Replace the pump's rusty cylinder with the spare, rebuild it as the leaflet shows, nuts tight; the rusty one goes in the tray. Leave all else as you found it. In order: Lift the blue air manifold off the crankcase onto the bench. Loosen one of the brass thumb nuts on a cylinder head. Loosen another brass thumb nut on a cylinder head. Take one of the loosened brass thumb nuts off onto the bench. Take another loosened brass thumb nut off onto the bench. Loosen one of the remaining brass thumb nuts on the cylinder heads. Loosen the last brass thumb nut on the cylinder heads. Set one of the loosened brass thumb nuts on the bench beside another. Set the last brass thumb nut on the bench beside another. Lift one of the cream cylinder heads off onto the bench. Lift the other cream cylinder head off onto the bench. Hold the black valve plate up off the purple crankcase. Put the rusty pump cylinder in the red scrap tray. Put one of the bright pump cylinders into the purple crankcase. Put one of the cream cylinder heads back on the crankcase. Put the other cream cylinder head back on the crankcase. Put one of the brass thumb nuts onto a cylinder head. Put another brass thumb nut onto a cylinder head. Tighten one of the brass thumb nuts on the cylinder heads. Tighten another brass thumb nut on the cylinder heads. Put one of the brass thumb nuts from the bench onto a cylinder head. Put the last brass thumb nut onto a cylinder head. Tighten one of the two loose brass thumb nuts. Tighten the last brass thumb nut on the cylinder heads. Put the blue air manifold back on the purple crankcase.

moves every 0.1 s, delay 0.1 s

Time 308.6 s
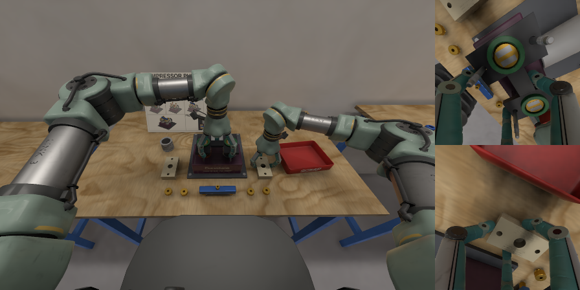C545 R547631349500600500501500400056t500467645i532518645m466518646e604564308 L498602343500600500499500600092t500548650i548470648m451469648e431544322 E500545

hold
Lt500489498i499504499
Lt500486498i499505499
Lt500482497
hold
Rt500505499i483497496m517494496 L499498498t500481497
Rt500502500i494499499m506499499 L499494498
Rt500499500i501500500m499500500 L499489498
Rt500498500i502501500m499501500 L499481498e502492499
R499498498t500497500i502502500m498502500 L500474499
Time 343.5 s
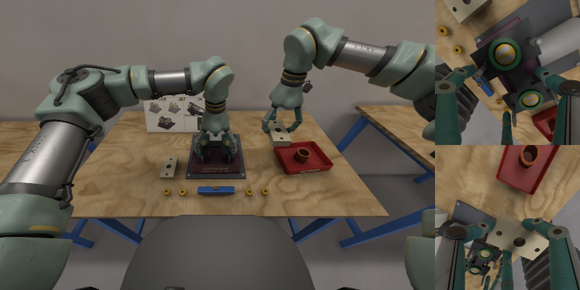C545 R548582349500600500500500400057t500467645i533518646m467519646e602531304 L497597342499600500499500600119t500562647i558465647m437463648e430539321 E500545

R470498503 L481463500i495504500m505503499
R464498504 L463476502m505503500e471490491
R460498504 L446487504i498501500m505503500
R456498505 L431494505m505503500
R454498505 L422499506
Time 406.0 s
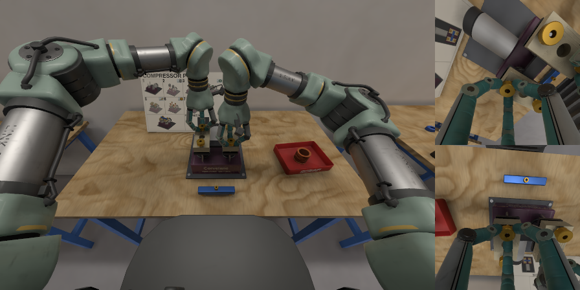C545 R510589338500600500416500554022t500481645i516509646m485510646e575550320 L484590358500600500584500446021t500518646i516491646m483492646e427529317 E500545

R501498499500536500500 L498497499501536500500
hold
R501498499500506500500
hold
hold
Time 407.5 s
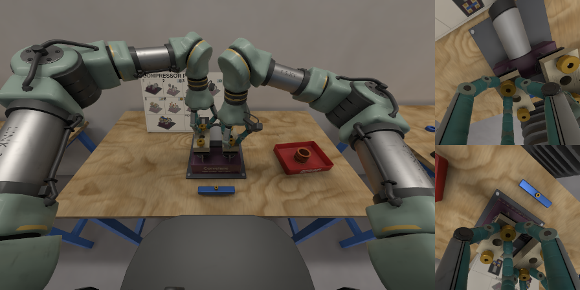C545 R510589339500600500402500481031t500476646i520512646m481512646e576546320 L484589359500600500598500519031t500524646i521489647m479489646e426530317 E500545

R500498499501415500500t500498500 L500499498500415500500i501499500m499499501
R500498499501416500500 L500498499500416500500
R500499498501416500500 L500499499500416500500i500499500m499499500
R500499498500416500500 L500499499500416500500e501515504
R500499498500415500500 L500499498500415500500
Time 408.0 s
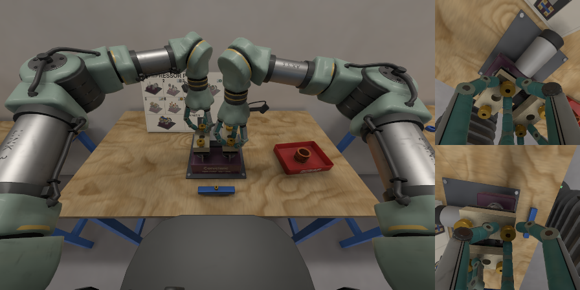C545 R510589339500600500474500403035t500475646i522513646m478513646e577538318 L484589359500600500527500596034t500525646i522488647m478487647e426533318 E500545

R500498499500415500500e500488497 L500499498500415500500
R500498499500415500500 L500499499500415500500
R500498499500416500500 L500499499500415500500
R500499499501416500500 L500499499500415500500t500501500
R500499499501420500500 L500498498501420500500
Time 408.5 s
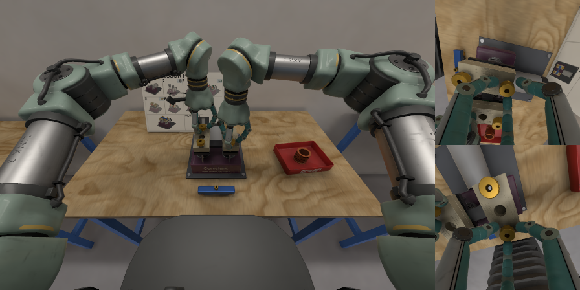C545 R510589339500600500575500434035t500475646i522513646m478513646e577533317 L484589359500600500425500566035t500525646i522487647m478487647e425538320 E500545

R500499498501440500500 L500499498501440500500
R500499499500464500500
R500498498500484500500 L500499499500484500500
R500499499
hold
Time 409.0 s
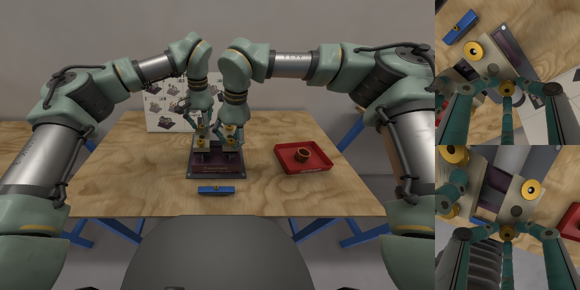C545 R510589339500600500600500491035t500475646i522513646m478513646e577529316 L484589359500600501400500509036t500526646i522487647m478487647e425542320 E500545

hold
Rt500503500i497498500m503498500 Lt500496500i496502500m504502500
R500499499500501500500t500504500 L500498498500501500500
Ri497498500m504498500 L500498498500502500500t500496500i496503500m504502500
R500499499500502500500t500504500i496498500m504498500 Lt500496500i496503500m504503500
R500499499500503500500t500504500i496498500m504498500 L500499499500503500500t500496500i496503500m504503500
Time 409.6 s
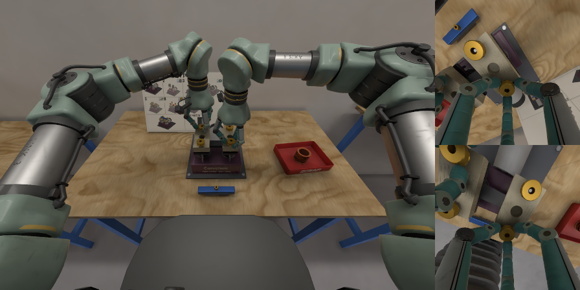C545 R510589339500600500600500491029t500478646i519511646m481511646e577529316 L484589358500600500400500509028t500522646i519489647m481489647e426541320 E500545

R500499499500509500500t500499500i496498500m501499500 L500499499500508500500t500498500i499501499m502501499
R500499499500529500500t500504498i496497497m505496497 L500499499500529500500t500495498i492505496m508504496
R500499499500551500500t500509496i490494494m511493494 L499499499500551500500t500489495i484509491m515508492
R500499499500570500500t500511495i488494493m514491492e500514504 L499499499500570500500t500485492i479513487m520511488e501492499
R499498498500579500500m513491493 L499499499500579500500m519510489
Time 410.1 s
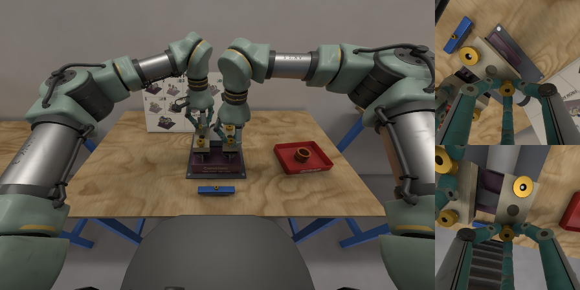C545 R510589339500600500595500469023t500480646i516509645m483511646e577530316 L484589358500600500405500531023t500519646i517490646m483491646e426540320 E500545

R500498499500583500500t500510496i487494494m514490493 L499498499500583500500i481513488
R500498499500584500500t500512495i486493493m515488491 L499498499500584500500
R500498499500585500500t500513494i484492491m517487490 L499498499500584500500t500487494m520509489
R499498499500585500500t500514493i483491490m518487488 L499498499500584500500i482514489
R499498499500585500500m518486489 L499498499500585500500
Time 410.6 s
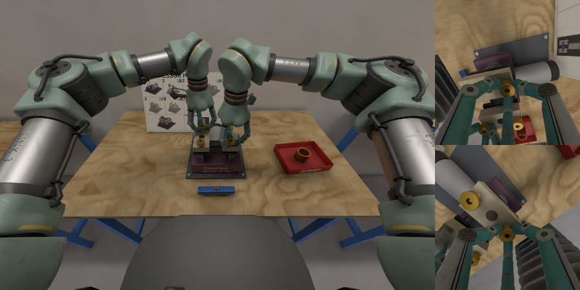C545 R510589338500600500519500402022t500481646i515509645m483511646e577535317 L484589358500600500481500598021t500518645i516489646m483492646e425536319 E500545

R499498499500585500500e497520505 L499498499500585500500
R500498499500585500500 L499498499500585500500
R500498500500585500500 L499498499500585500500
R500498500500585500500 L499498499500585500500m520507489
R500498500500584500500 L499498499500585500500
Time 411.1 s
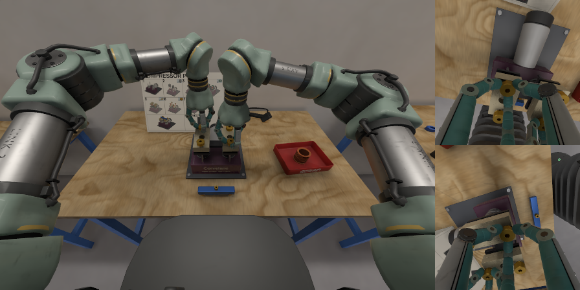C545 R510590338500600500420500439021t500482645i515509645m483511646e577542319 L484590358500600500580500560021t500519646i516490646m483492646e426531318 E500545

R500498500500585500500 L499498499500584500500e502496499
R500498500500585500500 L499498499500584500500
R500498500500585500500t500513494i482492491 L499498499500584500500
R501498500500581500500e493522503 L499498499500581500500
R501498500500560500500 L500498499500560500500
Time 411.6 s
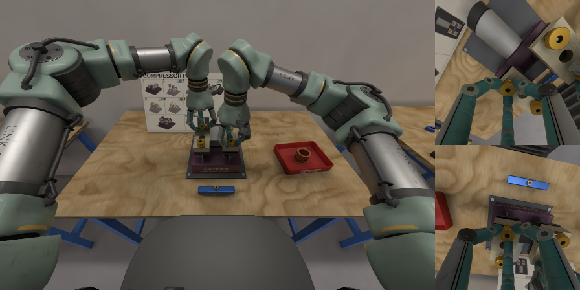C545 R510590338500600500410500544021t500481645i516509645m484511646e575550320 L484590358500600500590500456021t500519646i517491646m484491645e427529317 E500545

R501498499500536500500 L500498499500536500500
Lt500485493m518507491
hold
R501498499i481493490m516485489
hold
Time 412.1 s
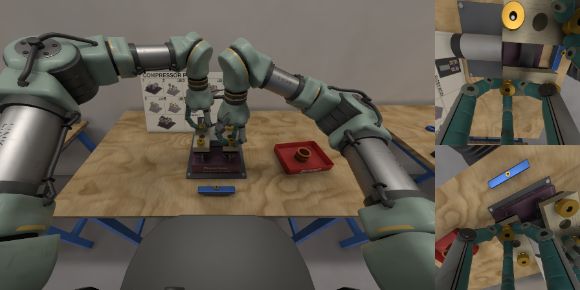C545 R510589338500600500445500583021t500481646i516509646m484511646e574553321 L484589358500600500555500417021t500519646i517491646m485491646e427527317 E500545

hold
R501498499500497500500t500507497i490496496m509493495 L500498499501497500500t500493497i490507495m509504496
R501498499500490500500t500501500i500499500m501500500 L500498499501491500500t500499500i499500500m501500500
R501498499500470500500t500499500i502500500m499501500 L500498499500470500500t500501500i501499500m499499500
R501498499500447500500t500497500i503501500m498501500 L500499499500448500500t500502500i502498500m498499500
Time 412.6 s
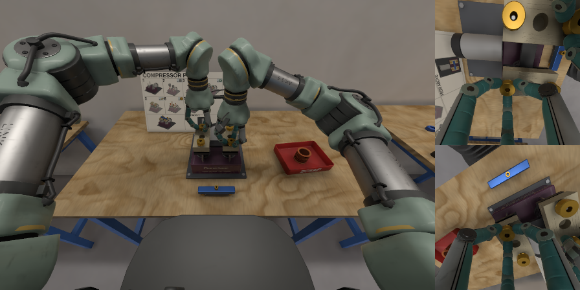C545 R510589338500600500444500583023t500480646i516509646m483511646e574553321 L484589358500600500557500418023t500520646i518491647m484491646e427527317 E500545

R501499499501429500500t500497499i503501499m498502499 L500499499500430500500t500503499i503498499m497498499
R500499499501420500500 L500499499500421500500t500503499
R500499499500417500500t500499500 L500499499500417500500t500502500i502499500m497499500
R500498499500416500500i502501500m498500500e504482497 L500499498500416500500i502499500
R500498499500416500500t500498501i502501501m498500501 L500499498500415500500t500501501m498499501e500512504
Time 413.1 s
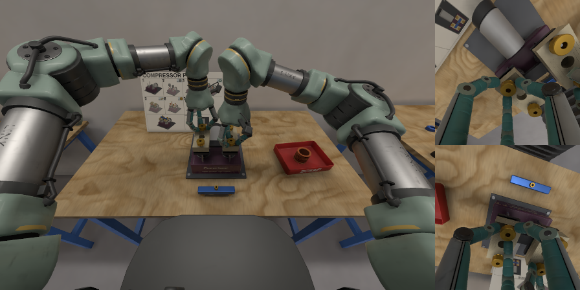C545 R510589339500600500401500513030t500477645i520511645m481513645e576547320 L484589359500600500599500486031t500524646i521489646m481488646e426529317 E500545

R500499499500415500500i502501501m498500501 L500499498500415500500i501499500
R500499499501415500500i501501501 L500499499501415500500t500501500m498499500
R500499498501415500500t500499500 L500499499501416500500m499499500
R500498498501416500500m499500500 L500499498500416500500
R500498498500416500500 L500499498500416500500
